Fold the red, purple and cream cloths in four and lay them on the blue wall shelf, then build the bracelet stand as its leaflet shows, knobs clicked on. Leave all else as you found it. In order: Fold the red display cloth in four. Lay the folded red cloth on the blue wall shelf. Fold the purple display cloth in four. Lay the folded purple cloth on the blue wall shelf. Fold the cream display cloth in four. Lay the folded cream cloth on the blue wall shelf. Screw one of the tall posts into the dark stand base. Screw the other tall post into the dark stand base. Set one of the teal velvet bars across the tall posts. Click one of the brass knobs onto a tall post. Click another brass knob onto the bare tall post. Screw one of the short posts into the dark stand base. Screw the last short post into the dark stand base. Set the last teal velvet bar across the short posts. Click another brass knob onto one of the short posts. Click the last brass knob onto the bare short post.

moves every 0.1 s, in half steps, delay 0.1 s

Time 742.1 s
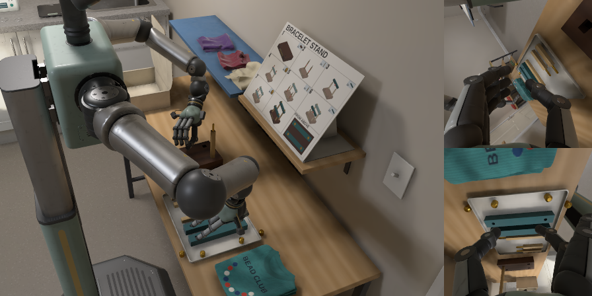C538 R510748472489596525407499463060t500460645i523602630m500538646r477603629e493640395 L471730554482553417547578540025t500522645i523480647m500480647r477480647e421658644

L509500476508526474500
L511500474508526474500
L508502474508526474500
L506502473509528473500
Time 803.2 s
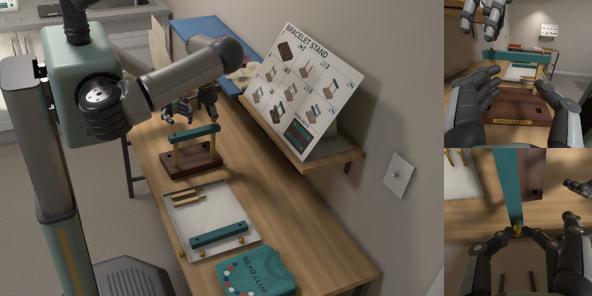C538 R494718582516598515461493592012t500484644i523581644m500513646r477577645e504618507 L462735603546500411411500454059t500539645i523462647m500462647r477462647e373674644

R500510497
R497508497
R497504497
hold
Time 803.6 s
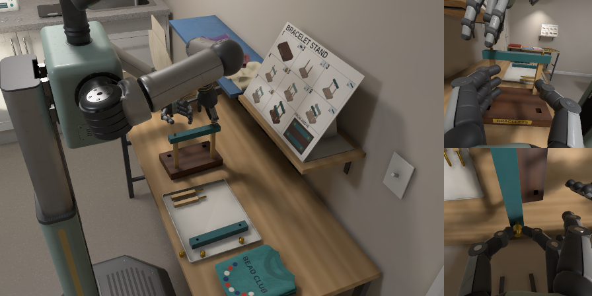C538 R494721582516598515461493592012t500484644i523581644m500513646r477577645e504620507 L462735603546500411411500454059t500539645i523462647m500462647r477463647e373674644

hold
R500500497
hold
R499500499
R497500497
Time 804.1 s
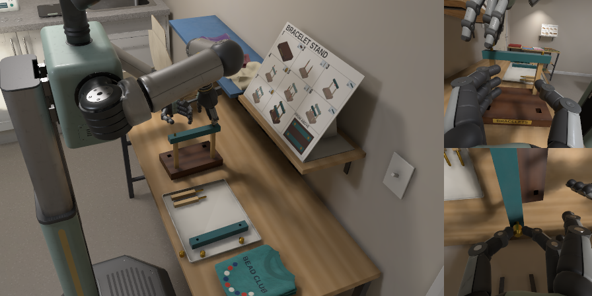C538 R494721582516598515461493592012t500484644i523581644m500513646r477577645e504621507 L462735603546500411411500454059t500539645i523462647m500462647r477463647e373674644

R497502497
R499504499
R500504497
R498504496
